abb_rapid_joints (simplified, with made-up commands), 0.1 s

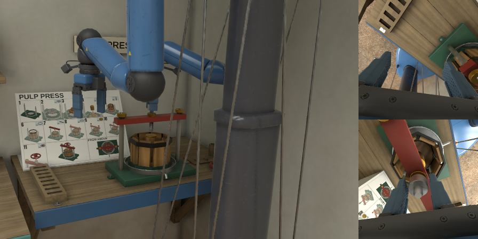R joints -35 5 106 0 -111 -40, 388 4 996, 0 0 -100, -97 25 0, 40. L joints 8 -12 125 0 -113 -160, 346 252 1003, 0 0 -100, 46 -89 0, 94. Torso joints 835. Base. Camera -804 650 1270, 82 -53 -23, -53 -85 5
T_ROB_R: MoveAbsJ [-35.4,5.0,105.9,0.1,-110.8,-40.2], v10, fine, tool0;
T_ROB_R: g_MoveTo 39.8;
T_ROB_L: MoveAbsJ [7.6,-11.8,124.8,-0.2,-113.0,-160.0], v10, fine, tool0;
T_ROB_L: g_MoveTo 94.0;
Set_torso [835.4];
Set_base [0.0,0.0,0.0];

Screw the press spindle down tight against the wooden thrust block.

T_ROB_R: MoveAbsJ [-35.4,5.0,105.8,0.1,-110.8,-69.7], v10, fine, tool0;
